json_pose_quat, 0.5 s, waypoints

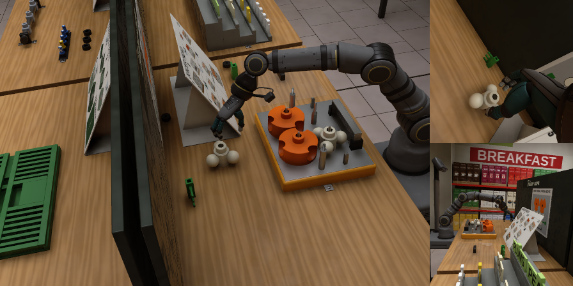R 608 -76 120, -2 0 -100, 96 30 -2, 52, tips 13 7 105, 17 72 105, 3 72 105. Base. Camera 770 867 949, -9 -74 -67, -98 19 -8
{"arm": {"position": [0.608, -0.076, 0.120], "rotation": [0.008, -0.594, -0.805, 0.004], "gripper": 0.052, "thumb": [0.013, 0.007, 0.105], "index": [0.017, 0.072, 0.105], "middle": [0.003, 0.072, 0.105]}, "base": [0.000, 0.000, 0.000]}

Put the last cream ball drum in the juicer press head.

{"arm": {"position": [0.638, -0.082, 0.099], "rotation": [0.003, -0.610, -0.793, 0.002], "index": [0.018, 0.071, 0.106], "middle": [0.003, 0.071, 0.105]}, "base": [0.000, 0.001, 0.000]}
